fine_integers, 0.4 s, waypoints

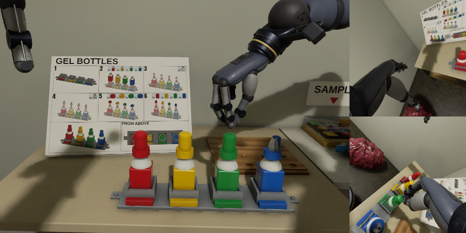R 448 -139 180, 0 0 -100, 59 81 0, 0, tips 15 41 124, 24 51 126, 6 51 125, -10 42 58, -22 41 53. L 523 227 323, 0 0 -100, -100 0 0, 96, tips 15 12 123, 21 -106 124, 4 -106 125, -13 -107 122, -28 -104 102. Base. Camera 201 323 351, 62 -72 -31, -75 -66 2
44797,-13853,17978,-9677,-29872,-46,0,1527,4148,12376,2391,5131,12570,635,5135,12495,-1018,4184,5808,-2186,4126,5272,52339,22690,32296,22207,-22211,-3,9600,1511,1202,12308,2106,-10567,12423,400,-10620,12530,-1251,-10690,12154,-2811,-10438,10221,0,0,0

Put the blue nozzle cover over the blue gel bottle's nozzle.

45522,-27979,15532,-7491,-30458,42,3683,1519,2042,12446,2425,7299,12507,648,7293,12486,-999,4030,6563,-2060,3885,5894,52299,22664,32302,22213,-22214,0,9600,1511,1202,12308,2106,-10567,12423,400,-10620,12530,-1251,-10690,12154,-2811,-10438,10221,-1,0,-2
